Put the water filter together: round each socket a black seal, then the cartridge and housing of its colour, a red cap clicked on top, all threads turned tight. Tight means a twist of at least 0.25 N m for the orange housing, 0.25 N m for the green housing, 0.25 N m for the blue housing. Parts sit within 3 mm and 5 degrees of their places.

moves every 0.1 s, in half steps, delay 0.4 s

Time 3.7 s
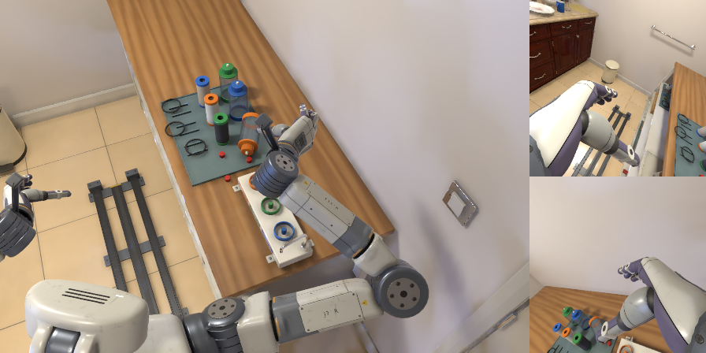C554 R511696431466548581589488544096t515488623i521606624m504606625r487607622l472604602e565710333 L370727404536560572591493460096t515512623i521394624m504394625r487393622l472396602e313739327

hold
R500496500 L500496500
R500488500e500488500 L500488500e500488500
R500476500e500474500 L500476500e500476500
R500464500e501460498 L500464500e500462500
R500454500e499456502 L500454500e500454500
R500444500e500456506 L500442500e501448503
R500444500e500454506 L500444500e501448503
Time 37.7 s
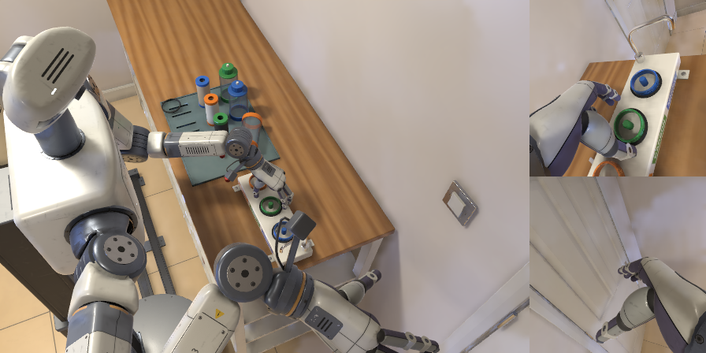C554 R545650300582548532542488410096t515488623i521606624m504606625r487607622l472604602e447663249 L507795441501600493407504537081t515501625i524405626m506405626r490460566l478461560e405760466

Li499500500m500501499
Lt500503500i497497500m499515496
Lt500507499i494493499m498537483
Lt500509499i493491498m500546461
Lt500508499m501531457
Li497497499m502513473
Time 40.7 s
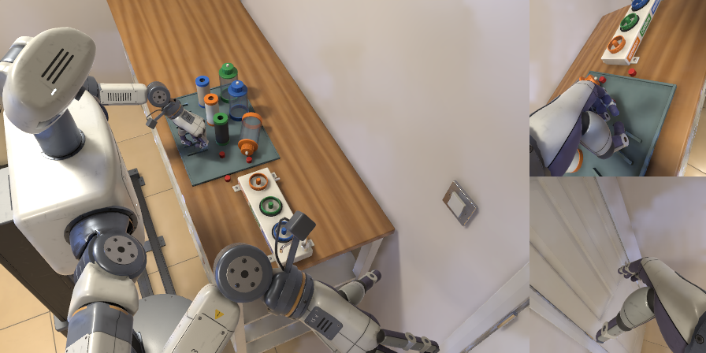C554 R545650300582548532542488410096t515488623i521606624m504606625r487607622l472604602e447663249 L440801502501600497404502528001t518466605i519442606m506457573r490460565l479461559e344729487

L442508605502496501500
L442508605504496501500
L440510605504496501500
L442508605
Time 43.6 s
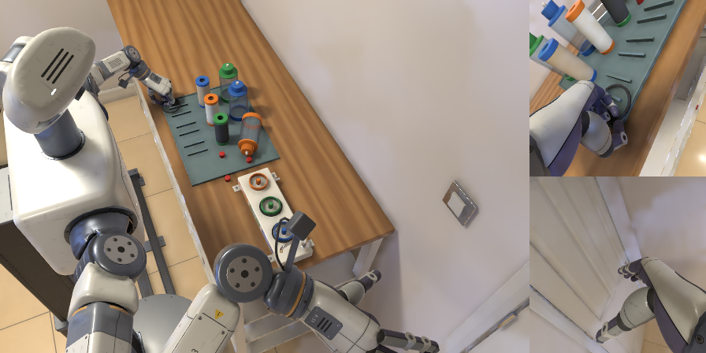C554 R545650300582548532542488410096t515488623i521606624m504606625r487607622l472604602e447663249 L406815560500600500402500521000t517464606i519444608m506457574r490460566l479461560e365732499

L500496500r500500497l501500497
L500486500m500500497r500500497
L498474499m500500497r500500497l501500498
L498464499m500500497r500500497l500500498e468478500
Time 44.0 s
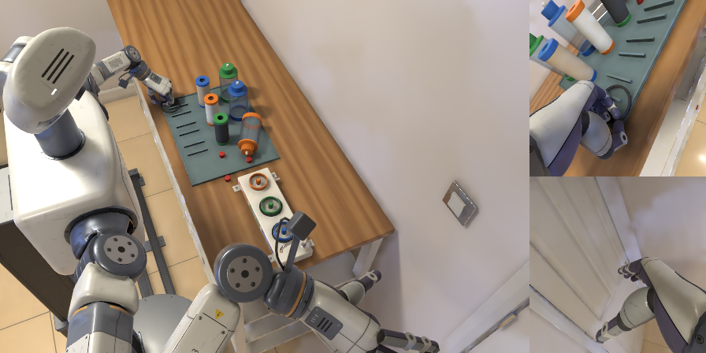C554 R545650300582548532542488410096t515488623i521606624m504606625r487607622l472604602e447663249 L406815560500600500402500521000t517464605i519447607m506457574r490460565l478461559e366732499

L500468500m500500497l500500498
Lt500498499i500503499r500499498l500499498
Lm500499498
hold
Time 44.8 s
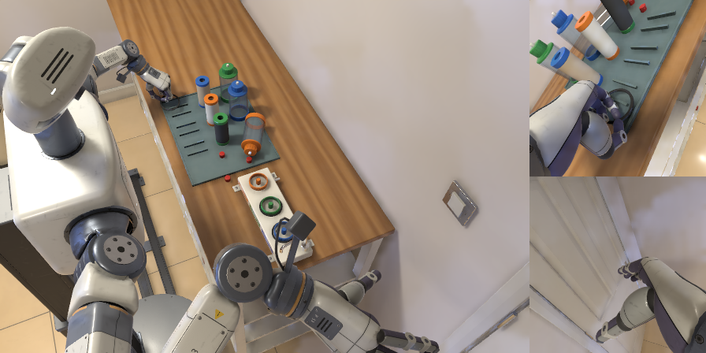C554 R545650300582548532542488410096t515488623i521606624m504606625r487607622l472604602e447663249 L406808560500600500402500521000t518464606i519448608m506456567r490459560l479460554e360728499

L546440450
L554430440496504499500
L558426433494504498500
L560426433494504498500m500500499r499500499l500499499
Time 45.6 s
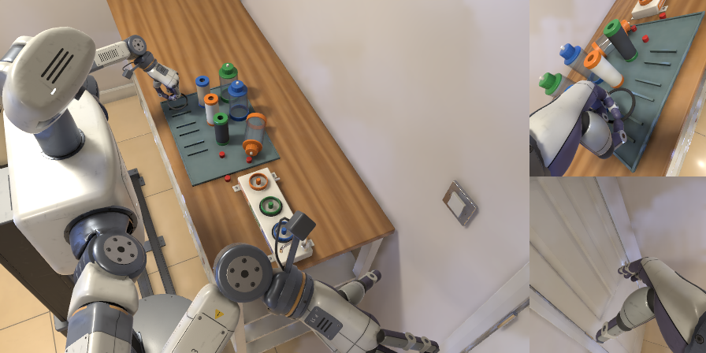C554 R545650300582548532542488410096t515488623i521606624m504606625r487607622l472604602e447663249 L420791545501600497403501524000t517463606i520448608m506456565r490458558l478459553e347722495

L569452426494506498500
L574472421494504498500
L576492418494504498500e524492523
L579500414494504498500
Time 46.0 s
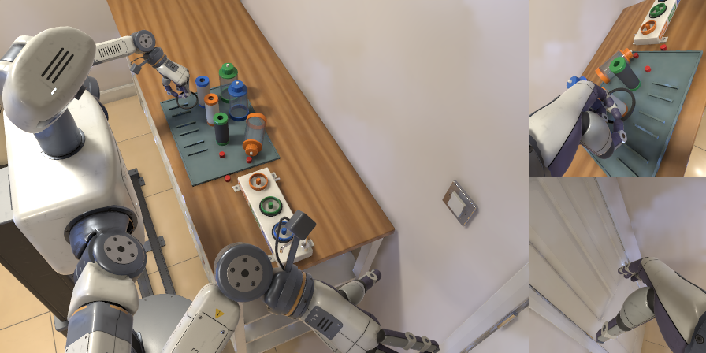C554 R545650300582548532542488410096t515488623i521606624m504606625r487607622l472604602e447663249 L432777532500600494404502527000t517463606i520448608m506456565r489458558l478459552e345716497

L576514416494504498500
L576524418494504498500
L573534419494504498500
L572540423494504498500
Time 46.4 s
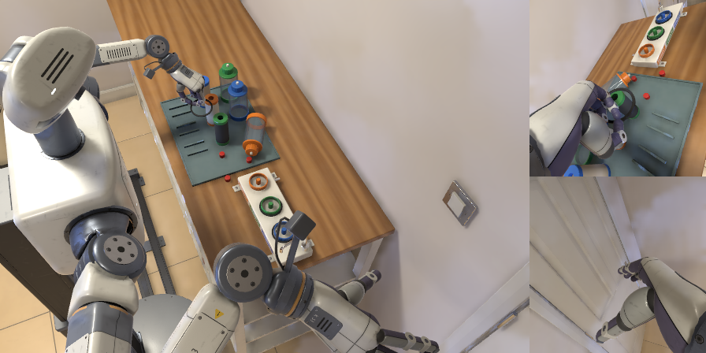C554 R545650300582548532542488410096t515488623i521606624m504606625r487607622l472604602e447664249 L447774515501600490405504530000t517463606i520448608m506456565r489458558l478459552e349714501

L574544421494504498500
L575544419494504498500
L572542421496504499500
L572542421496504499500
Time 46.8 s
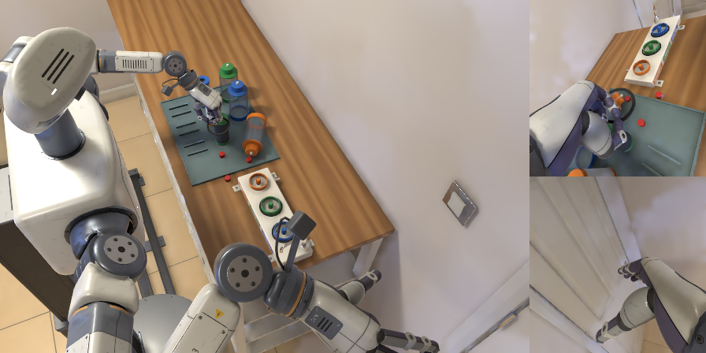C554 R545650300582548532542488410096t515488623i521606624m504606625r487607622l472604602e447664249 L461780499501599487405505532000t517463606i520448608m506456565r489458558l478459552e360718505

L572542421496504499500
L572542421496504499500
L562536432496504499500
L550530445496504499500
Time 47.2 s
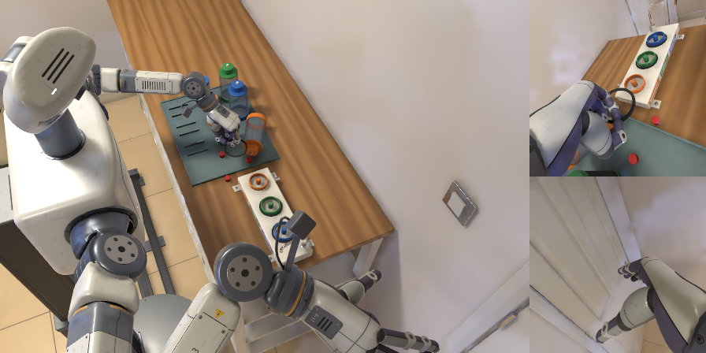C554 R545650300582548532542488410096t515488623i521606624m504606625r487607622l472604602e447664249 L476788484501599483406507535000t517463606i520448608m506456565r489458558l478459552e373733500

L530518466
hold
hold
hold
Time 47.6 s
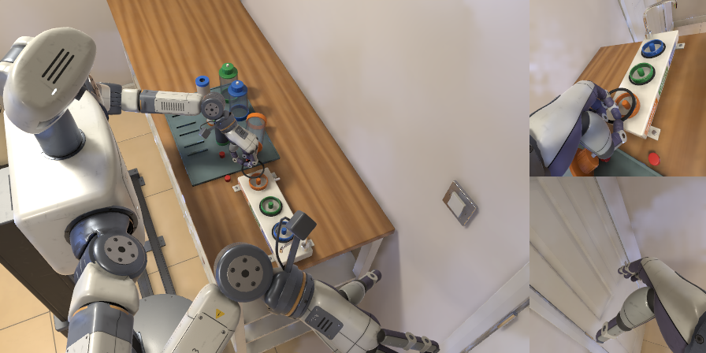C554 R545650300582548532542488410096t515488623i521606624m504606625r487607622l472604602e447664249 L488796470501598481408508537000t517463606i520448608m506456565r489458558l478459552e385744493

hold
L501512503499500502500
L505524504499500504500
L503530503
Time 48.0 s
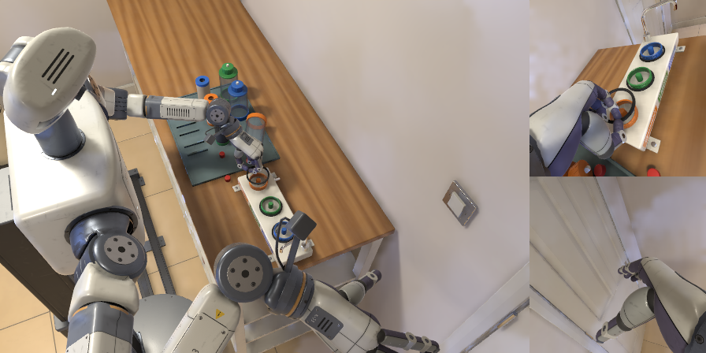C554 R545650300582548532542488410096t515488623i521606624m504606625r487607622l472604602e447664249 L490796468501598480408508538000t517463606i520448608m506456565r489458558l478459552e387745492

L501526503499500502500
L499524502
L500520500
L500514500
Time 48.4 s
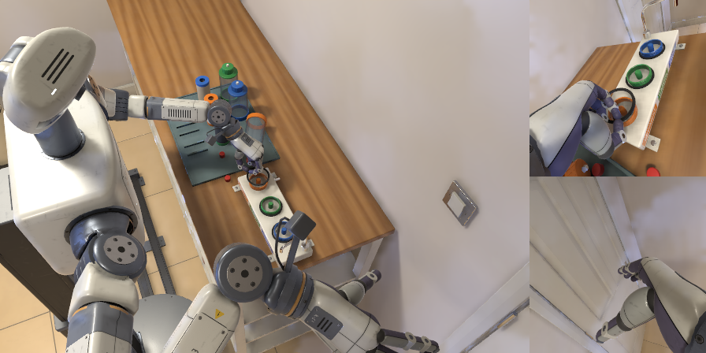C554 R545650300582548532542488410096t515488623i521606624m504606625r487607622l472604602e447664249 L490800468499598480408507538000t517463606i520448608m506456565r489458558l478459552e388746491

hold
hold
hold
Lt500498499i500502498
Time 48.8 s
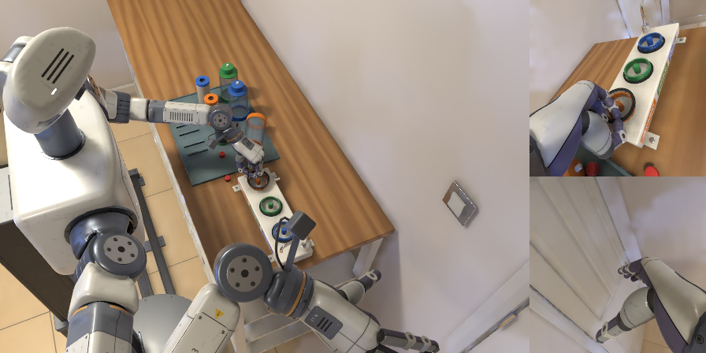C554 R545650300582548532542488410096t515488623i521606624m504606625r487607622l472604602e447664249 L490804469499598479408507538000t517463606i520448608m506456565r489458558l478459552e389747490

Lt500501500i500501500
Lt500502500i500498500
Lt500505500i500495500
Lt500506501i499490500m500500502r500500502l500500502
Lt500503500m500501505r500500503l500501504
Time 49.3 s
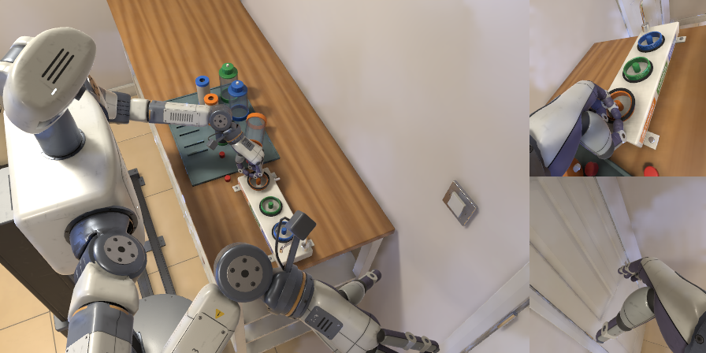C554 R545650300582548532542488410096t515488623i521606624m504606625r487607622l472604602e447664249 L490804469499598480408507538000t517463606i519448608m506456565r489458558l478459552e389747490

Lm500501507r500500504
Lm500500506r500500503l501502503
Lt500499500m500500504l501501503
Lr500500502l501501503
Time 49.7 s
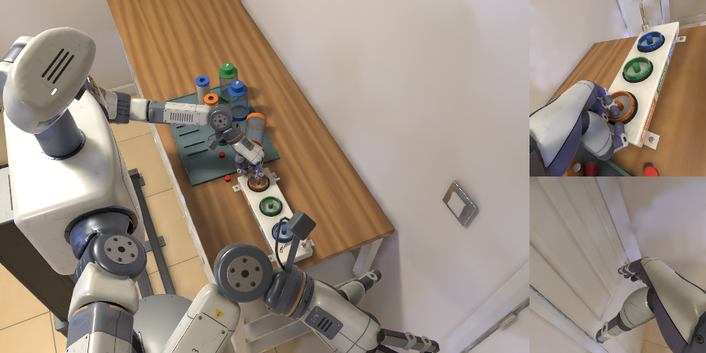C554 R545650300582548532542488410096t515488623i521606624m504606625r487607622l472604602e447664249 L490804469499598480408507538006t517469607i519439608m506456567r490458560l478459554e389747490

Lr500500502
Lm500500501
Lr500501501
L500498500
L500484500r500501501
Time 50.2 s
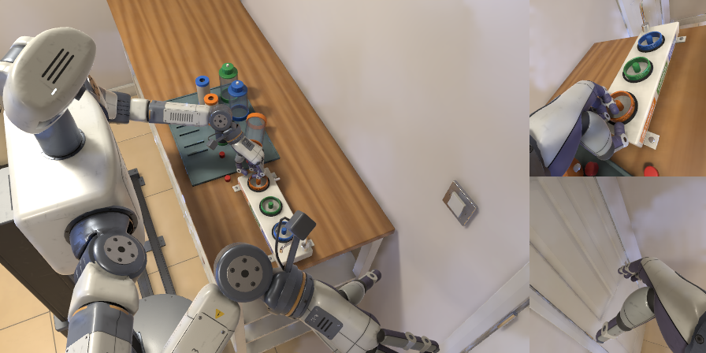C554 R545650300582548532542488410096t515488623i521606624m504606625r487607622l472604602e447664249 L490804469499598480408507538005t517468607i518438608m506457574r490458564l479461559e389747490

L500470500
L500462500r500501501
L500466500
L500478500
hold
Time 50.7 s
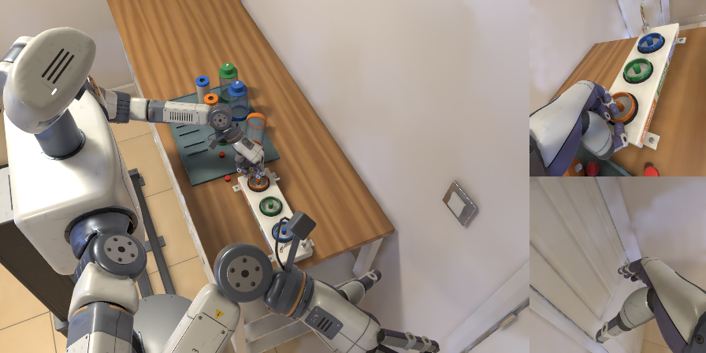C554 R545650300582548532542488410096t515488623i521606624m504606625r487607622l472604602e447664249 L490801469499598480408507538005t517467607i518438608m506457574r490459565l479461559e388746491

hold
hold
Lt500501501i499499502m500500501
Lt501507508i499490511m499499512
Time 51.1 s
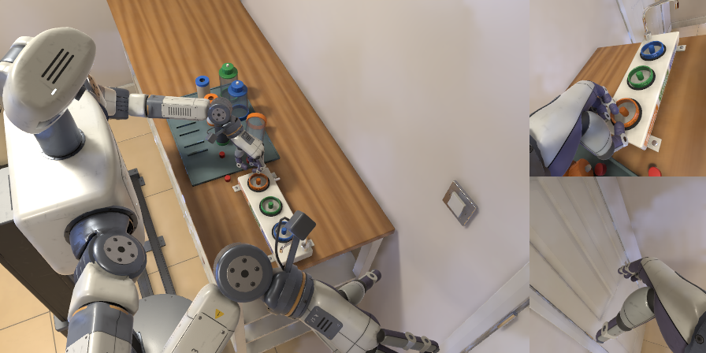C554 R545650300582548532542488410096t515488623i521606624m504606625r487607622l472604602e447664249 L490797468499598480408507538005t517467607i518438608m506457574r490460566l479461559e388745493

Lt501521517i500475517m498485535
Lt499534516i504464513m499462546
Lt498534507i506472504m501443535
Lt497522500m502454515
Lt498511498i503494498m501473501
hold
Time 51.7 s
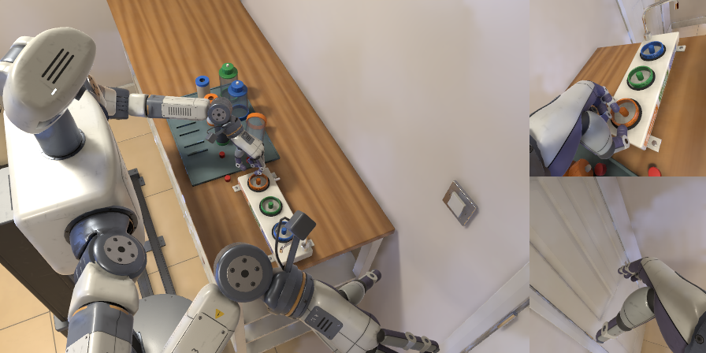C554 R545650300582548532542488410096t515488623i521606624m504606625r487607622l472604602e447664249 L490797468499598480408507538033t518482620i517418624m505450601r490460566l479461559e388745493

hold
L487480525496492501500t500485501i500510500m500512500
L476460553493484502500i500511500
L464440579491478503500t500487500i500511499m500513500e452462531
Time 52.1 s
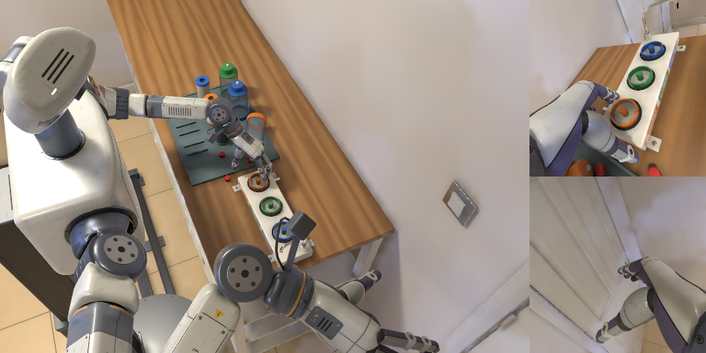C554 R545650300582548532542488410096t515488623i521606624m504606625r487607622l472604602e447664249 L490797468499598480408507538096t515511623i523398626m506396625r490460566l479461559e388745493

L457434587488476504500t500501500i500501500m500501500
L455430591486474504500t500487500i500506501m500509500r500500499l500500499
L455430593488474504500t500496500i500505500m500505500r500499500l501500500
L457430593487474506500i500503500m500505500l500500501
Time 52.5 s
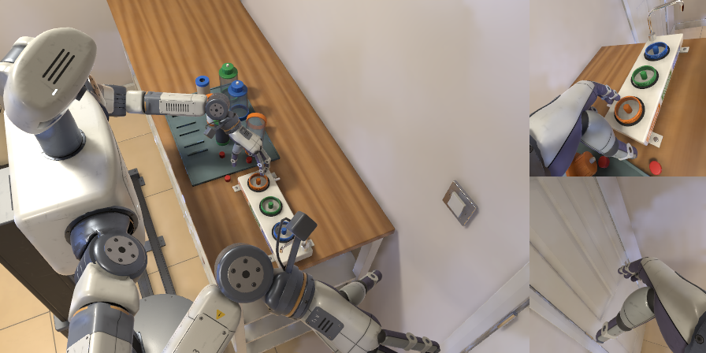C554 R545650300582548532542489410096t515488623i521606624m504606625r487607622l472604602e447664249 L487792475500597477405507531076t515498625i523407625m506405625r490460566l479461559e383741496

L456434595487474506500t500498500m500502500r500500501l500500501
L452444600486474504500t500501500i500501500m500501500
L449458605487474502500i500501500
L445476610487474502500
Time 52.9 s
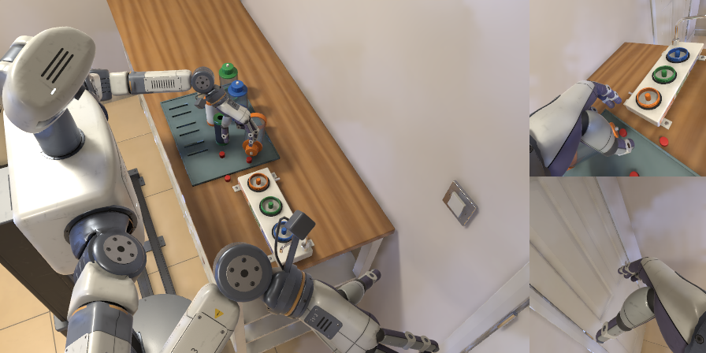C554 R545650300582548532542488410096t515488623i521606624m504606625r487607622l472604602e447663249 L477776495502595468401506511063t515491625i523413626m506413625r490460566l479461559e372730503

L444490612487474502500
L444500612487474502500t500501500
L443502614487474500500
L444504612487474500500
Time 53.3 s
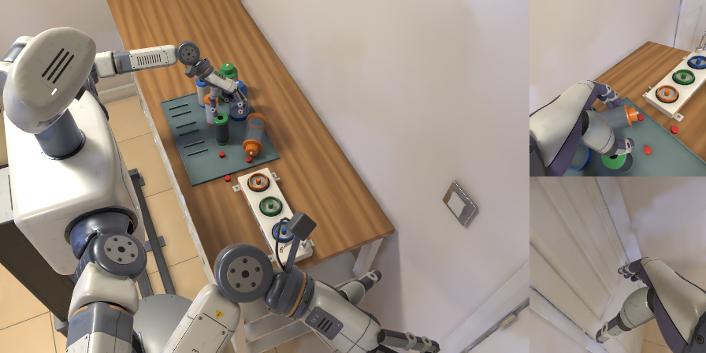C554 R545650300582548532542488410096t515488623i521606624m504606625r487607622l472604602e447663249 L469767512506592461400505495063t515492625i523413626m506414625r490460566l478461560e364721505

L444506612488474498500
L445516610488472498500
L445530610488472498500
L449546605486472498500
